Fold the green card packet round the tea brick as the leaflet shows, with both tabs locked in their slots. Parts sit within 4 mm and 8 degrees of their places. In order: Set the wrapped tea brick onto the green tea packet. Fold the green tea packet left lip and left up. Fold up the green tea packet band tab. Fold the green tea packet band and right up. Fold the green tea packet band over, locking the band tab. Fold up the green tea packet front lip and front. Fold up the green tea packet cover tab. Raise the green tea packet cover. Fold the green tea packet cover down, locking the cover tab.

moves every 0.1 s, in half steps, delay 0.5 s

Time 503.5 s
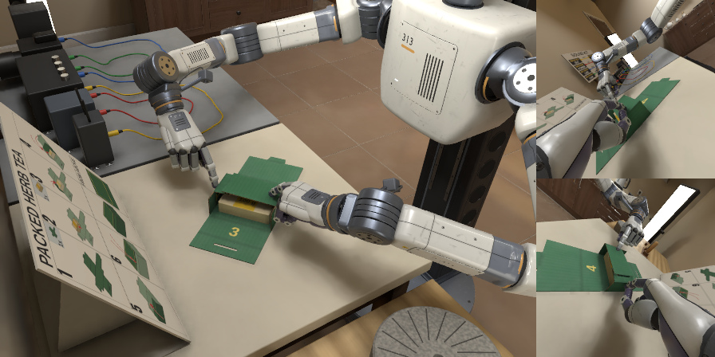C538 R465655449505599491552490415000t533578594i529610621m505540564r490537559l478538555e486622541 L513656414468591528567542439000t533421595i529391622m506460564r490462559l478463554e620640366

L500506500
hold
L499504502501500498500
hold
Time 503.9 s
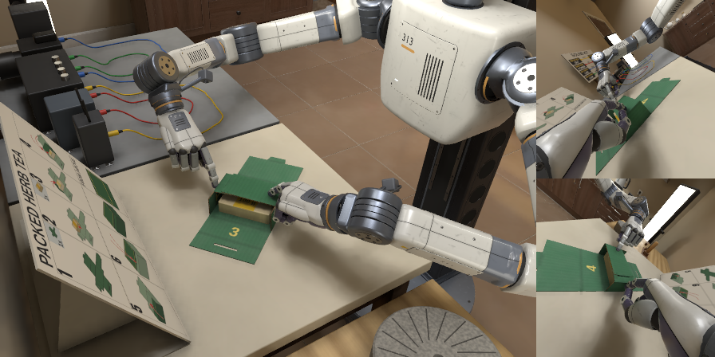C538 R465655449505599491552489415000t533578594i529610621m505540564r490537559l478538555e486622541 L513656414468591528567542439000t533421595i529390622m506460564r490462559l478463554e620640366

hold
R489496503i501502499 L501482498493500494500i500502500
R481490509500502500500 L502464494489502488500
R494468513502510501500i500500499 L492464479487506488500i500502500
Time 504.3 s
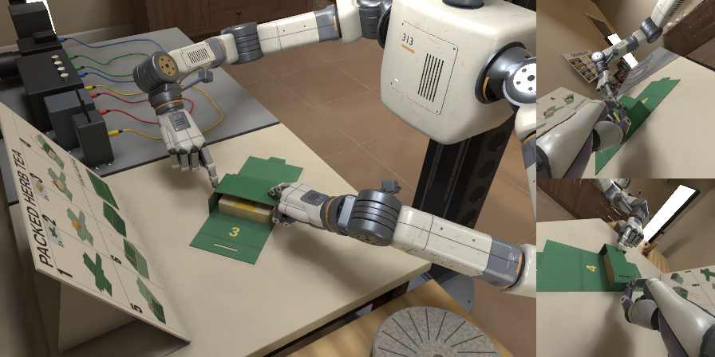C538 R465655449505599491552490415000t533578594i529610621m505540564r490537559l478538555e486622541 L513657414468590528567543439000t533421595i529389621m506460564r490462559l478463554e620641366

R520450516504522501500i500499501 L482480461488510490500i500499500
R554438516504532501500e499472566 L471494441490516493500
R575446520504536501500i500499501 L467498430490518493500
R594466522504536499500 L460502425490520493500
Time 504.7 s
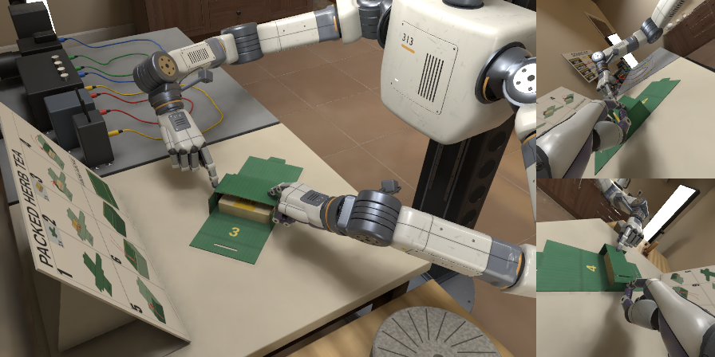C538 R464655449505599491552490415000t533578594i529610621m505540564r490537559l478538555e486622541 L513656414469591528567542439000t533421595i529390621m506460564r490462559l478463554e619640366

R602484522504536499500 L458504425488520492500
R607494519504538499500 L458504423488522492500
R609500520504538499500 L460504424488522492500
R606510517504538499500 L460508425488520490500
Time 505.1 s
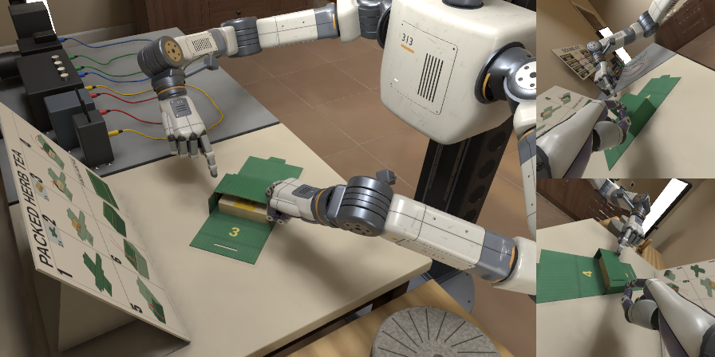C538 R467647451504600492542491410000t533578594i529611621m505540564r490537559l478538555e486619547 L510652407477595522566532432000t533421595i529390621m506460564r490462559l478463554e612636364

R597528516506536500500 L462514432488518492500
R578548511506536500500 L465522442490518493500
R560560507504534499500 L472530454490516493500
R543560504504530499500 L479532467492514493500
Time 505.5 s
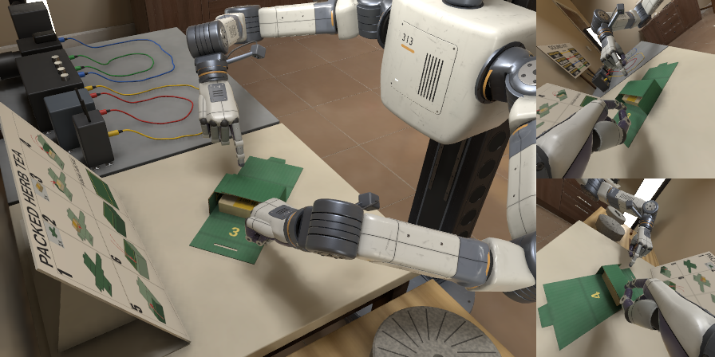C538 R485643455502600495519494402000t533578594i529610622m505540564r490537559l478538555e487616559 L503653393484597519558524422000t533421595i529390621m506460564r490462559l478463554e600633366

R532554503502524499500 L484530476493510496500
R516532501502516501500 L491520487494506498500
R508516500e499500496
Re498494499
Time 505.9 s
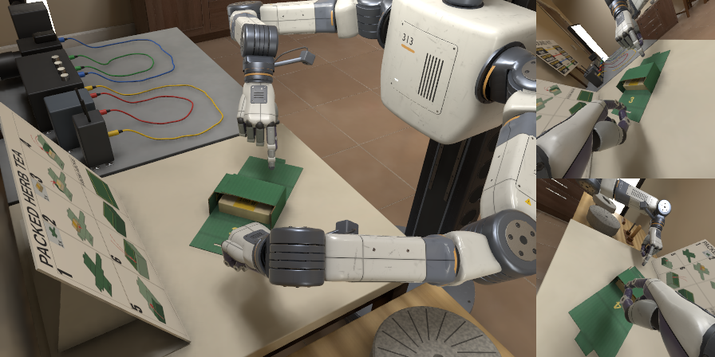C538 R503647459500600498495498400000t533578594i529610622m505540564r490537559l478538555e489616563 L496655380491599514548516414000t533421595i529390621m506460564r490462559l478463554e585627370

hold
L500500500500500500500
hold
hold
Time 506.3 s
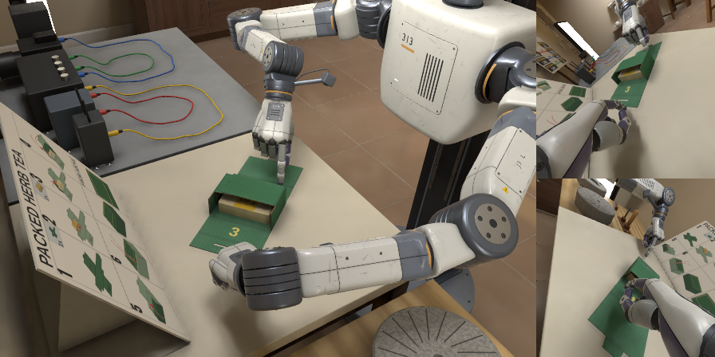C538 R509657459500600500479500402000t533578594i529610622m505540564r490537559l478538555e489621562 L493660375495599510542511410000t533421595i529390621m506460564r490462559l478463554e577624374

R500508500 L500510500
R500520500 L500522500
R500530500 L500524500
R500532500 L499516502
R498534499 L503506505
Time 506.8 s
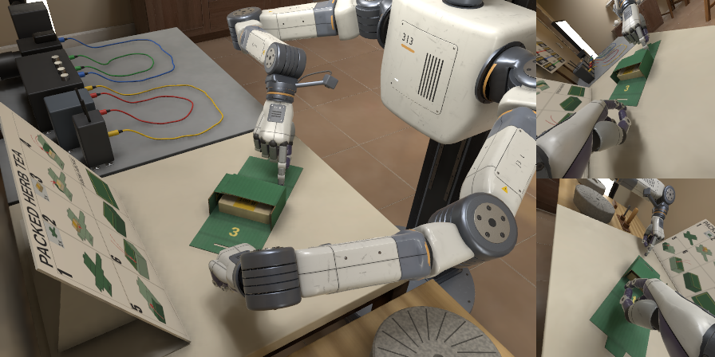C538 R510657459500600500478500402000t533578594i529610622m505540564r490537559l478538555e489621562 L493661375496599509542510410000t533421595i529390621m506460564r490462559l478463554e577624374

R500534500 L503504509
R500534500 L504504514
Ri499498501 L502504513e515504492
R498528499 L504504514
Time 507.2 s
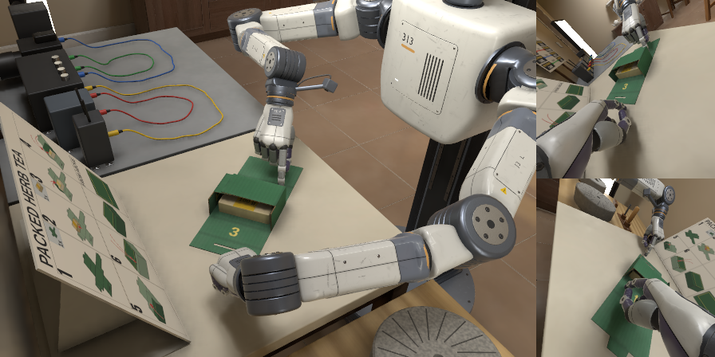C538 R510660459500600500478500402000t533578594i529610622m505540564r490537559l478538555e489622562 L493663375495599510542511410000t533421595i529390621m506460564r490462559l478463554e577625375

Ri499495502 L505506512i503497499
R498526499 L502506509i504495498
Ri499494502 Li504494498
Li507494498
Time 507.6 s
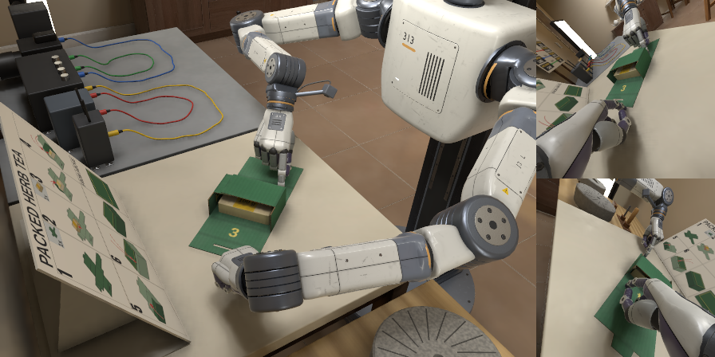C538 R510663459499600496479496402000t533578594i529613620m505540564r490537559l478538555e491625564 L494664377495599509542510410000t533421595i528391622m506460564r490462559l478463554e578626374

Ri499494502 Li508493498
Li509492497
L500504506i507491497
L500498508i508491497
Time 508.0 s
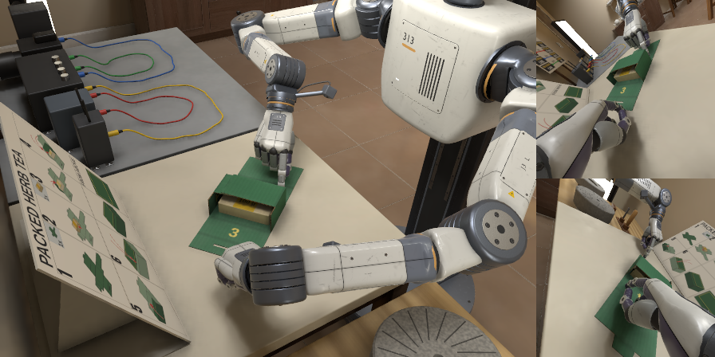C538 R510663459499600494479494402000t533578594i529612620m505540564r490537559l478538555e491625565 L495663378495599510543511410000t533421595i524395623m506460564r490462559l478463554e581626373

Ri499494503 L502494509i509491496
Ri499493503 L500490506i509491496
L500488506i510489495
Ri499492503 L500486506i511488495
L502488509i511487495
Ri499492504 L502488509i512487494
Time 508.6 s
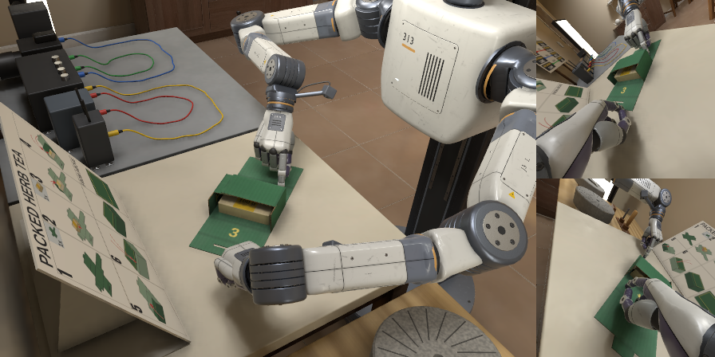C538 R510663459499600493479493402000t533578594i529612620m505540564r490537559l478538555e491625565 L495663378495599509543511410000t533421595i525396624m506460564r490462559l478463554e581626373

Ri499491504 L503490511i513486494
L502490513i513486493
Ri499493503 L500490508493506494500i513485493
L494486500481506488500i514484492
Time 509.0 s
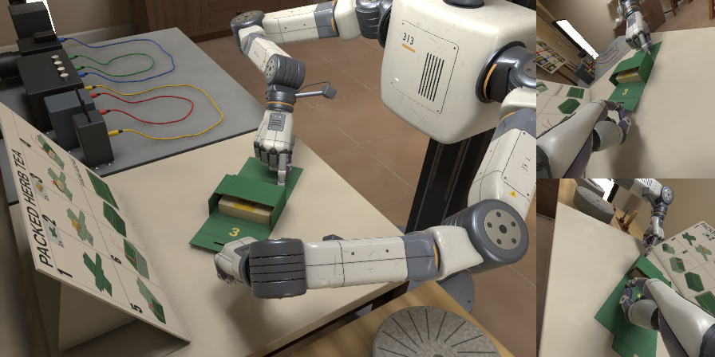C538 R510663459499600493479493402000t533578594i529611620m505540564r490537559l478538555e491625565 L495660378495599509543510411000t533421595i526397623m506460564r490462559l478463554e581626372

Ri499494502 L490486493468506482500i513484491
L486492485460504482500i500498499
L487500488460502482500i493508505
L491506495463500483500i492508505
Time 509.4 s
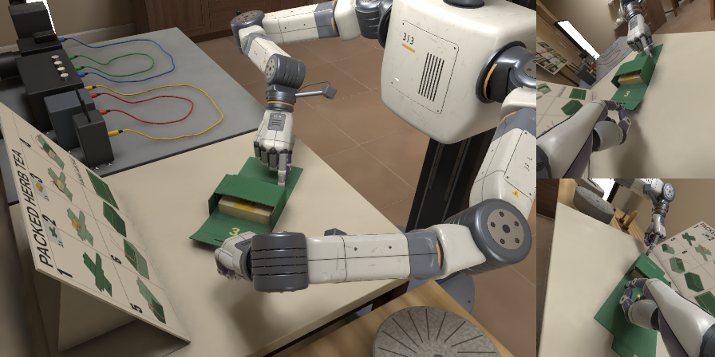C538 R510663458499600493479493402000t533578594i529611622m505540564r490537559l478538555e491625565 L495658379495599509544511411000t533421595i527395623m506460564r490462559l478463554e581625372

Ri498491503 L493504504467500484500i493507504
L493502508470500487500
Ri498490503 L495500509478500489500
Ri498489503 L496500505489500495500i499501500
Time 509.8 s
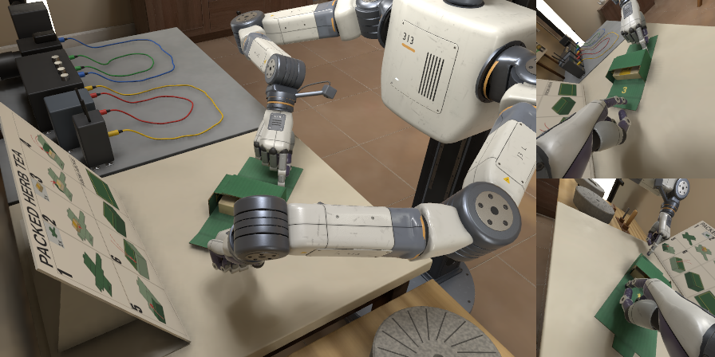C538 R510663459499600494479494402000t533578594i529612621m505540564r490537559l478538555e491625565 L494655377505599489541488410000t533421595i538381616m506460564r490462559l478463554e576619373

hold
Ri498488504
hold
hold
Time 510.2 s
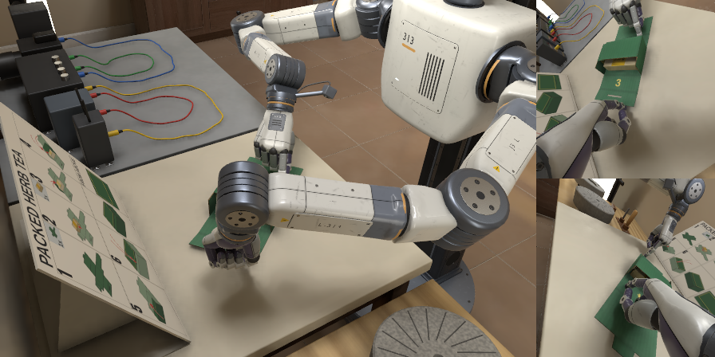C538 R510663459499600494479494402000t533578594i529612621m505540564r490537559l478538555e491625565 L493655377514594468539465415000t533421595i529389621m506460564r490462559l478463554e572615376

Ri498487504
L497506495
L495508494
Ri498487504
Ri498486505
L496504499
hold
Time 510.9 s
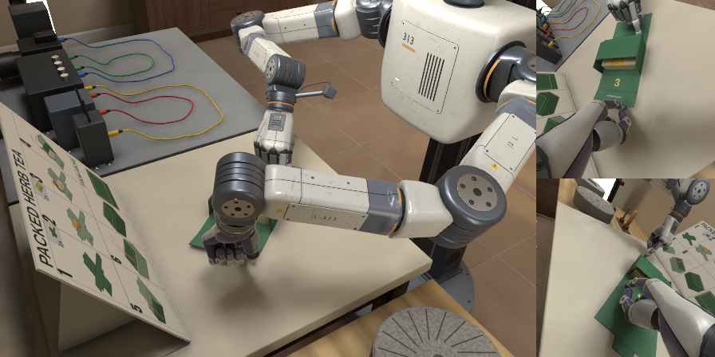C538 R510663459499600494479494402000t533578594i529612620m505540564r490537559l478538555e491625565 L493655378515593466539462416000t533421595i529390621m506460564r490462559l478463554e571614376

hold
Ri498486504 L499504502
L502502507e506496493
Ri498485504 L503498509
L503492509
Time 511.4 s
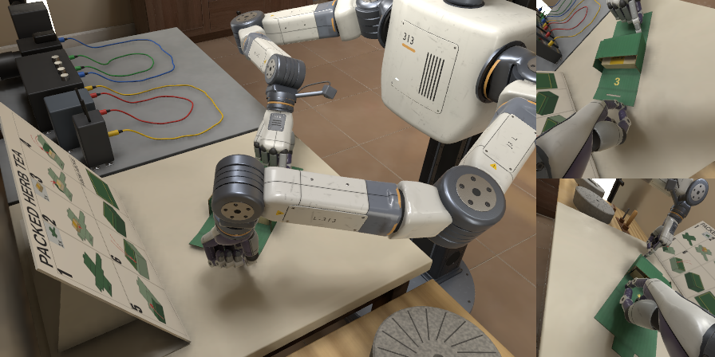C538 R510663458499600493479493402000t533578594i529611621m505540564r490537559l478538555e491625565 L493655378515593466539463416000t533421595i529390621m506460564r490462559l478463554e571615377

L503488509i503498499
L503484511i504496499
L503486511
L504488516i505494498
L505492518i505495498
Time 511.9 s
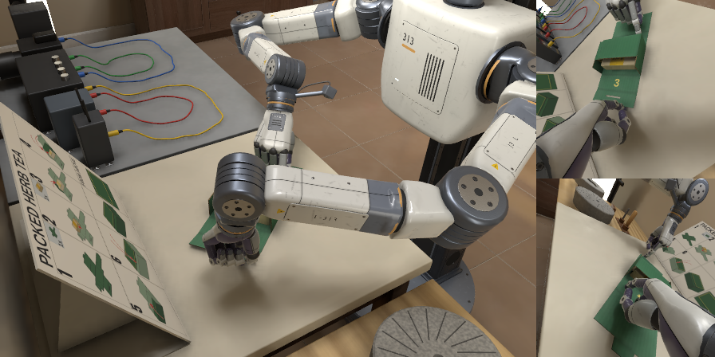C538 R510663458499600493479493402000t533578594i529610621m505540564r490537559l478538555e491625565 L494655379515593466539462416000t533421595i527392622m506460564r490462559l478463554e572614376

L506494523i506495498
L507498525i506494497
L509502528i507492497
L510508528
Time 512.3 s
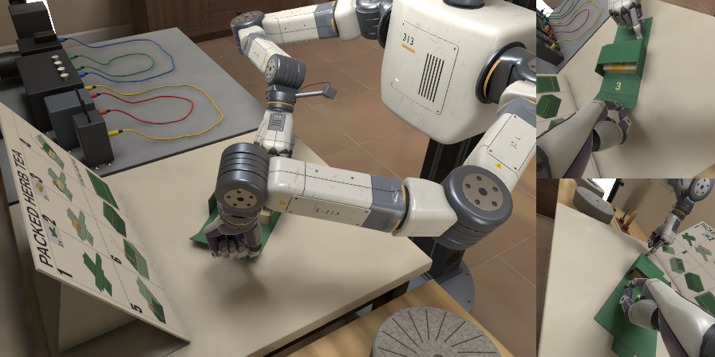C538 R510663458499600493479493402000t533578594i529610621m505540564r490537559l478538555e491625565 L494652380515593466540462416000t533421595i526394623m506460564r490462559l478463554e572613375

L512514531i508489496
L510516528i508489495
L507510527i506491495
L506512523
